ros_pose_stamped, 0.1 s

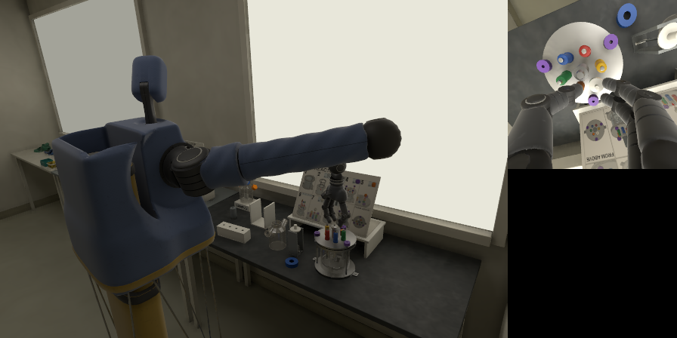R 691 -360 228, 0 0 -100, 26 97 0, 31, tips 0 -28 177, 15 26 178, -15 26 178. Base. Camera -448 -1109 954, 63 71 -33, 73 -68 -6
pose: {position: {x: 0.6914, y: -0.3595, z: 0.2279}, orientation: {x: -0.129, y: -0.992, z: -0.001, w: 0.000}}
gripper: {position: 0.0314}
thumb: {thumb_x: 0.0000, thumb_y: -0.0278, thumb_z: 0.1765}
index: {index_x: 0.0152, index_y: 0.0263, index_z: 0.1782}
middle: {middle_x: -0.0152, middle_y: 0.0258, middle_z: 0.1783}
base: {forward: 0.0000, left: 0.0000, turn_left: 0.000}

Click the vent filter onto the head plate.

pose: {position: {x: 0.6915, y: -0.3595, z: 0.2279}, orientation: {x: -0.129, y: -0.992, z: -0.001, w: 0.000}}
gripper: {position: 0.0257}
thumb: {thumb_x: 0.0000, thumb_y: -0.0228, thumb_z: 0.1765}
index: {index_x: 0.0152, index_y: 0.0213, index_z: 0.1782}
middle: {middle_x: -0.0152, middle_y: 0.0208, middle_z: 0.1783}
